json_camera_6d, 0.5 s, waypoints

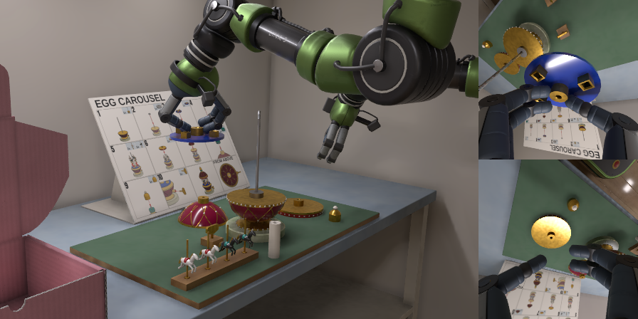R 191 -2 1290, -37 90 23, -8 22 -97, 30, tips 0 -24 130, 12 23 131, -12 23 131. L -83 -55 1086, -1 79 62, -95 18 -25, 17, tips 0 18 130, 12 -18 131, -12 -15 130. Base. Camera 422, 3 -97 -22
{"right": {"position": [0.191, -0.002, 1.290], "rotation": [0.927, 0.375, 0.008, -0.080, 0.219, -0.972], "gripper": 0.030, "thumb": [0.000, -0.024, 0.130], "index": [0.012, 0.023, 0.131], "middle": [-0.012, 0.023, 0.131]}, "left": {"position": [-0.083, -0.055, 1.086], "rotation": [0.307, 0.590, -0.747, -0.952, 0.181, -0.248], "gripper": 0.017, "thumb": [0.000, 0.018, 0.130], "index": [0.012, -0.018, 0.131], "middle": [-0.012, -0.015, 0.130]}, "base": [0.000, 0.000, 0.000]}

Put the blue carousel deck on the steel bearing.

{"right": {"position": [0.191, -0.002, 1.290], "rotation": [0.927, 0.375, 0.008, -0.080, 0.219, -0.972], "gripper": 0.030, "thumb": [0.000, -0.025, 0.130], "index": [0.012, 0.023, 0.131], "middle": [-0.012, 0.023, 0.131]}, "left": {"position": [0.015, -0.125, 1.121], "rotation": [0.448, 0.578, -0.682, -0.891, 0.222, -0.396], "gripper": 0.001, "thumb": [0.000, 0.015, 0.128], "index": [0.012, -0.015, 0.129], "middle": [-0.012, -0.014, 0.130]}, "base": [0.000, 0.000, 0.000]}
